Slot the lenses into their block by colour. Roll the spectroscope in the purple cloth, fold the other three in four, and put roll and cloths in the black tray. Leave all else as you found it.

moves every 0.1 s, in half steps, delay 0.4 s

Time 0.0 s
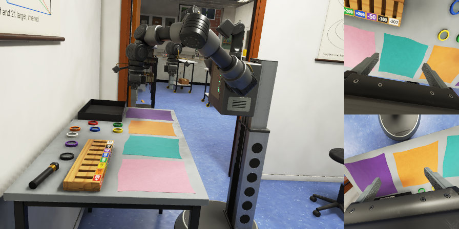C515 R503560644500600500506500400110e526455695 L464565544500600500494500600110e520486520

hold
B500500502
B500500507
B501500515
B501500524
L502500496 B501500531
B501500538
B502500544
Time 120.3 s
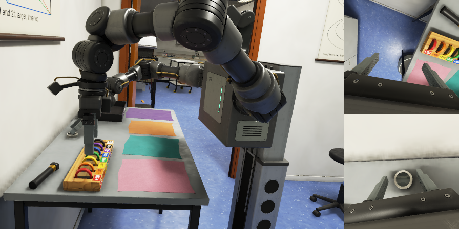C515 R389609561433571478470501595072e466534627 L454565414500600500482500598110e513486397

hold
hold
hold
R503500499500500500495
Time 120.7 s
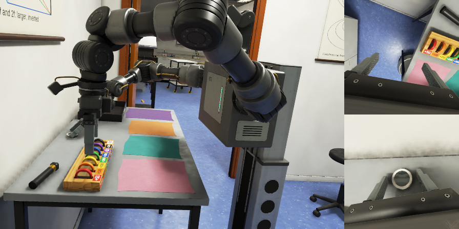C515 R389613561433571479470500595072e465537626 L454565414500600500482500598110e513486397

hold
R500500500500500500495
hold
R500498500500500500495
hold
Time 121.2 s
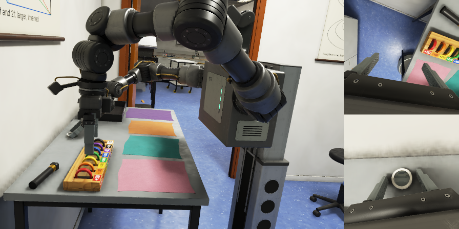C515 R389613561433571479470500595068e465537626 L454565414500600500482500598110e513486397

R500500500500500500495
hold
R500500500500500500495
hold
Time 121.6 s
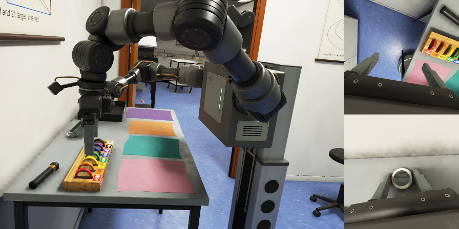C515 R389613561433571479470500595058e465537626 L454565414500600500482500598110e513486397

hold
hold
R500500500500500500495
hold
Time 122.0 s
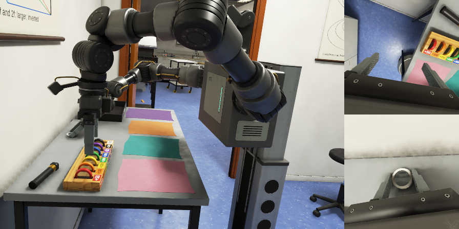C515 R389613561433571479470500595051e465537626 L454565414500600500482500598110e513486397

hold
R502482501
R504464500498500499500
R508446501493502497500
R513438501487506495500
R517440501482508492500
R523450497479510489500
R523462492477514484500e510478513
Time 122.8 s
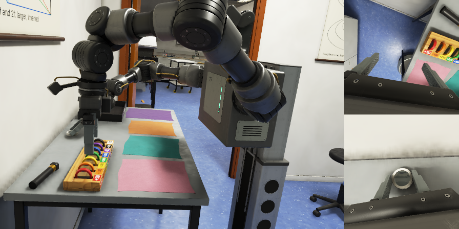C515 R389610561433571478470501595051e466535627 L454565414500600500482500598110e513486397

R522476490476514481500e504482506
R521484487476514481500
R521488485476514479500
R522490483476514479500
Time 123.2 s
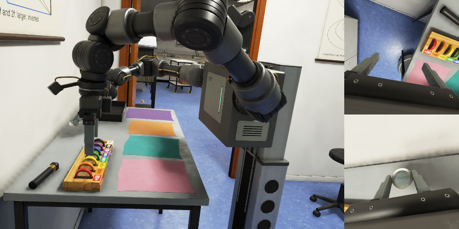C515 R393597561435571473476515596051e469530632 L454565414500600500482500598110e513486397

R521490485476514481500
R520490483476514481500
R520488483476514479500
R521488485476514479500
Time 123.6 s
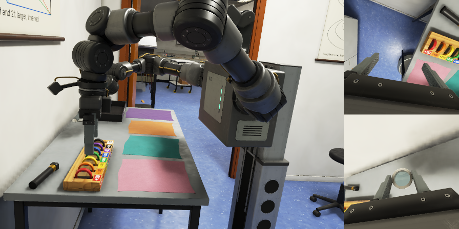C515 R398593558443575466490535593051e470528633 L454565414500600500482500598110e513486396

R521488485476514481500
R522488483476514481500
R520488483476512479500
R520488484476514479500
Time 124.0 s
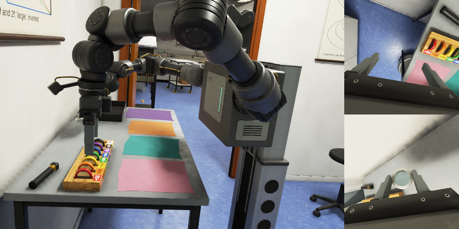C515 R402591555450576458506551586051e471528635 L454565414500600500482500598110e513486396

R520488484476514479500
R521490485479514478500
R522492483482514477500
R521498485487514475500
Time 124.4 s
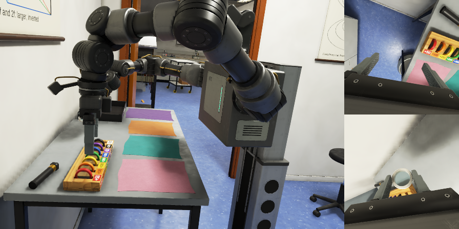C515 R407589551457574449523564574051e472530637 L454565414500600500482500598110e513486396

R520500484490514472500
R520502484491514470500
R521504485491514470500e493492491
R523504488491514470500
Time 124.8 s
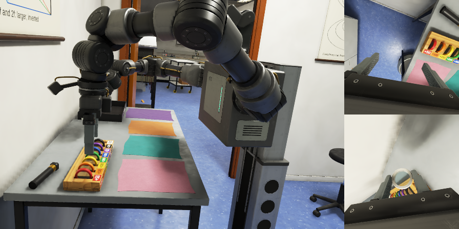C515 R411586548462572442542569559051e473532638 L454565414500600500482500598110e513486396

R523502488491514470500
R523504486491514470500
R521504485493514471500
R521504487493514471500
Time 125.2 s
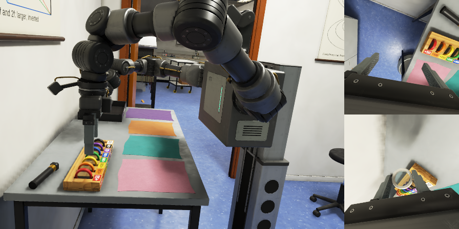C515 R416587544472575440562562548051e472531636 L454566414500600500482500598110e513486397

R521502487491514470500
R523502486491514470500
R523502486491514470500
R521504485491514470500
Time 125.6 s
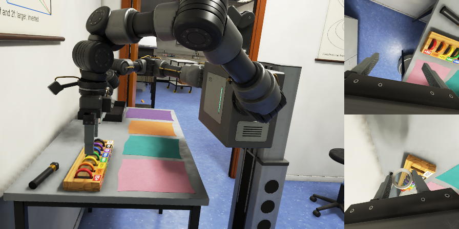C515 R421588542482576437579549537051e470532634 L454565414500600500482500598110e513486397

R520504483491514470500
R520512478494512469500
R520520474495512472500
R517532470498512475500
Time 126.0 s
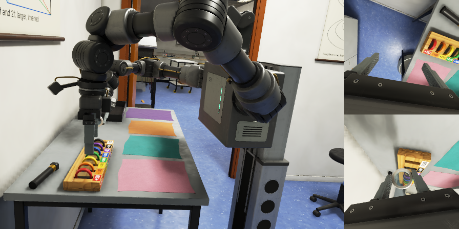C515 R425588539492575434592531525051e470534633 L454565414500600500482500598110e513486397

R514542473498510480500
R509540480499506487500
R505532489501502494500
R502518494
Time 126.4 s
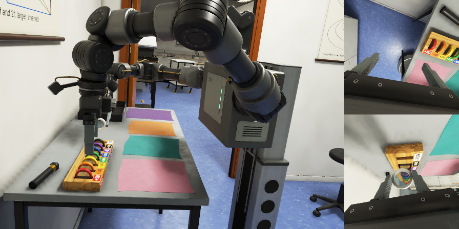C515 R429591534502572430598511514051e468538631 L454565414500600500482500598110e513486397

hold
hold
hold
R500502500
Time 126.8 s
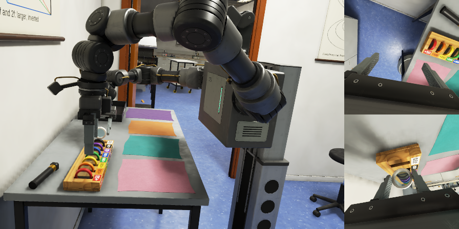C515 R432599529507571430600500509051e466544627 L454565414500600500482500598110e513486397

R500506500500502500500
R500508500
R499508502
R499506502
R500506500
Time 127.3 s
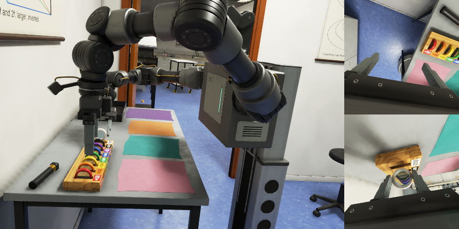C515 R432600529507571430600500509051e466544627 L454565414500600500482500598110e513486397

R500506500
R500506500e502494501
R500504500e502496501
R500504500
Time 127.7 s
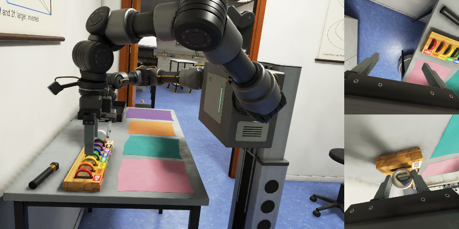C515 R431602529506571430600500509051e466545627 L454565414500600500482500598110e513486397

R502506501
R500506500
R500506500
R503506499
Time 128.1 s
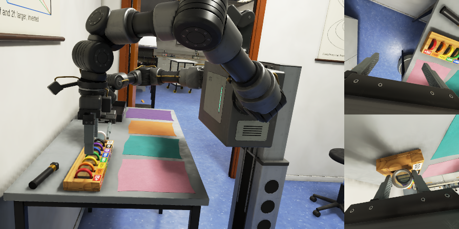C515 R431603529506571430600500509051e466545627 L454565414500600500482500598110e513486397

R502504501
hold
R500500500
hold
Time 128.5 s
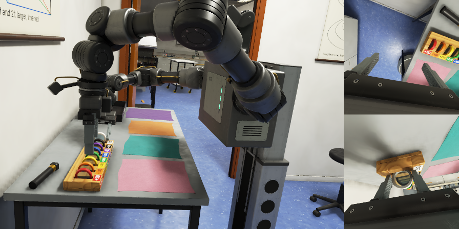C515 R431605529506571430600500509051e466546627 L454565414500600500482500598110e513486397

hold
R500500500500500500522
hold
hold
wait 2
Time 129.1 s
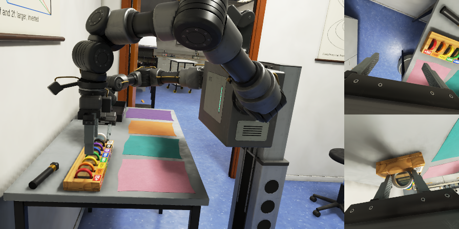C515 R431605529506571430600500509051e466546627 L454565414500600500482500598110e513486397

hold
hold
hold
hold
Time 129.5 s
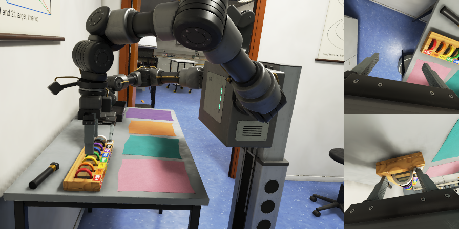C515 R431605529506571430600500509073e466546627 L454565414500600500482500598110e513486397

hold
hold
R501490503 L496502505500506500500
R501480507 L489504511500514500494
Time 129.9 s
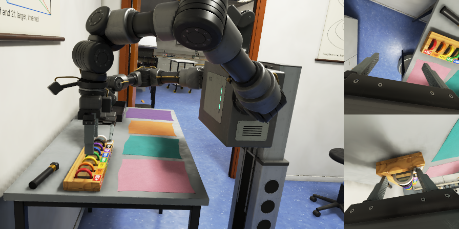C515 R431605529506571430600500509073e466546627 L454565414500600500482500598110e513486397

R499472513 L481508518500522500500
R500466515 L475510522500528500489
R503460519502500501500 L471512527500532500500
R506462522506500501500 L470512529500534500484
R510466528511498500500 L470514529500536500500
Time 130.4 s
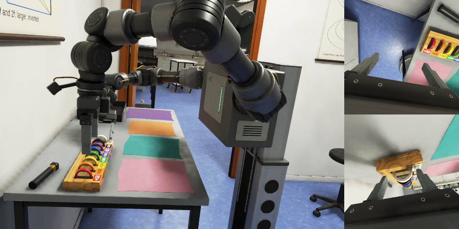C515 R432603530506571430600500509073e467545627 L452566416500600500489500599110e512486398

R515472530514498502500 L470514529500536500486
R516474533516498503500 L469514528499536502500
R516476533519498502500 L469512528499536502495
R518478534519498502500 L469512528500536500500
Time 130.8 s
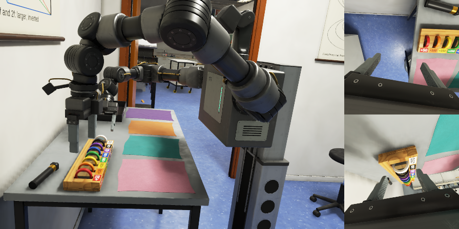C515 R432595535506573432600500508073e468540630 L446569422500600500514500599095e506487404

R520478530518498503497 L469512528500536500495
R519482528518498503500e503464499 L469514528500536500500
R519486521519496502496e498464495 L470514529500536500495
R522488516519496502500 L470512529500534500500
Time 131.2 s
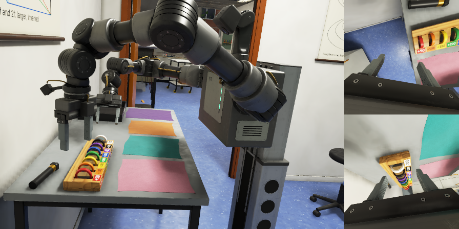C515 R436589542505581442600500510073e469533632 L440572428500600500540500592083e500488411

R521490513519498502497 L469512528501534503495e474524530
R521490513519498502500 L469514528501536503500e472530530
R521492513517498501496e497466486 L469518526499536502495e474528535
R521490513516498503500e500460485 L468522530498536504500e476526536
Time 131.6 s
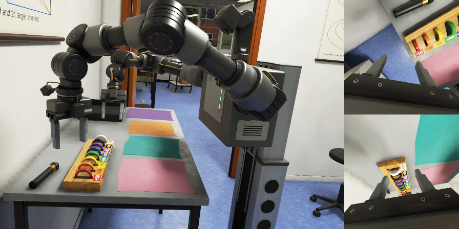C515 R440586547505588453599501512066e469526632 L433575434501600500563500578073e494490420

R520490515518498503497e498460484 L466526529498534506496e480526533
R522490514519498502500e498462480 L466530529497534507500e479530528
R521490511519498502496e498462480 L465536531499534508496e479538524
R521490513519498502500e500462478 L463538530498534510500e481538518
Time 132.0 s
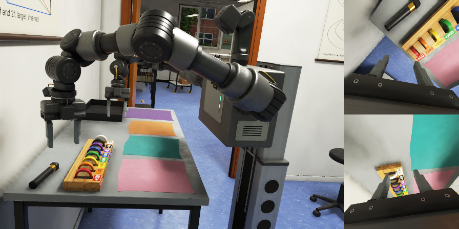C515 R445584550504594465599501513059e469519630 L426578440500600500582500558063e489496427

R521490513518498503496e500462478 L463538530498536510496e482538521
R520490515516498503500e501462477 L463538530498534510500e484538522
R520490515517498501500e502462475 L463538530498534510497e484540523
R518490514517498501500e502464475 L466536529498532510500e488536523
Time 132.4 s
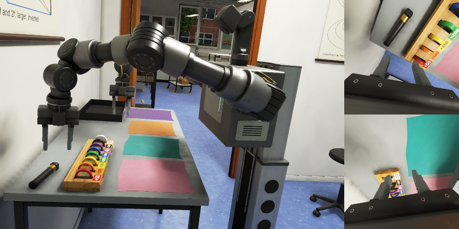C515 R449582553502598479599501515052e468511626 L419585447494600499594506535055e484503434

R518490510516498503496e502466475 L469534526499528508500
R514492508512498503500e504470480 L476526520499522508500
R510494507508498501500e504476484 L483516515498516506500
R505498504504500500500e503486493 L492508508498508504500
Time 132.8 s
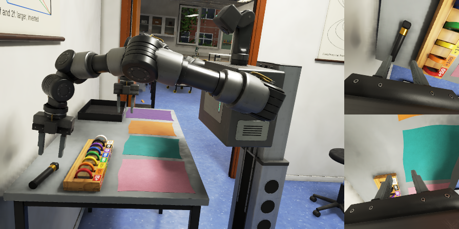C515 R453579556501600491599500516048e469503621 L411593454487599500599513509048e481511439

Re500496496 L497502503499502502497
R500500500 L500500500500500500497
L501500498500500500497
hold
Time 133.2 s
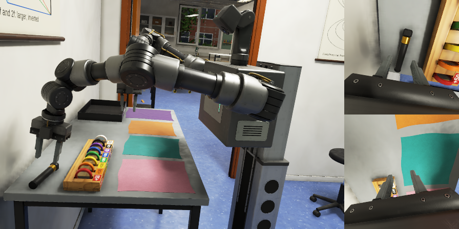C515 R456578558500600499598500517044e470497617 L406599457483599501598517494048e479516444

L500498500
hold
hold
hold
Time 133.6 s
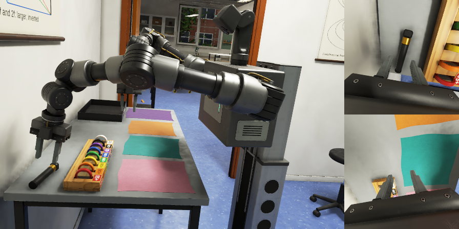C515 R456578558500600500599500517044e470496616 L406599458483598501598517494045e479517444

L500506500
L498514499
L496524500
L496530500e494534508
L496536500e493546510
L496538500e495540511
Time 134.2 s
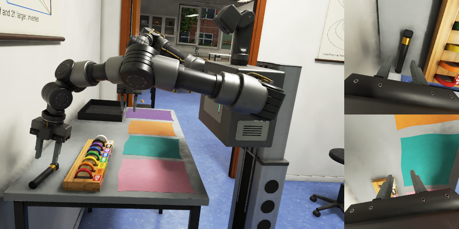C515 R456578558500600500599500517044e470496616 L406600458482598501598518494045e479517444

L496536500e497532512
L496532498500500500500e498524510
L498526499
L498518499
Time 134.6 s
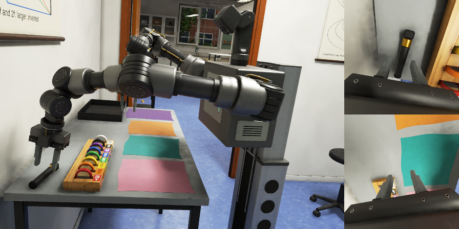C515 R456578558500600500599500517044e470496616 L405606458483598501598517494045e478524445

hold
L500502500
hold
hold
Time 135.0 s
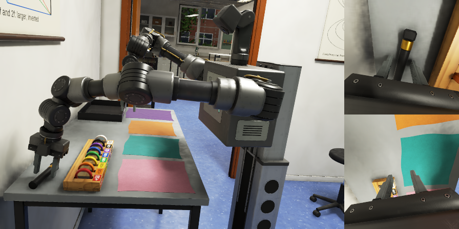C515 R456578558500600500599500517044e470496616 L404613458483599501598517494045e477529447

L500500500500500500493
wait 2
L500500500500500500493
hold
L502500501500500500493
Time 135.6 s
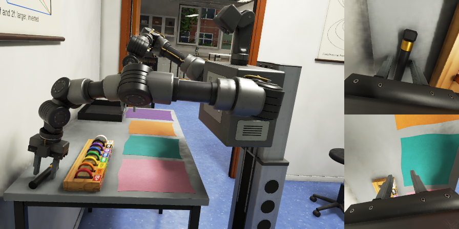C515 R456578558500600500599500517044e470496616 L404614458483598501598517494045e477530448

hold
L500500500500500500493
hold
L500500500500500500493
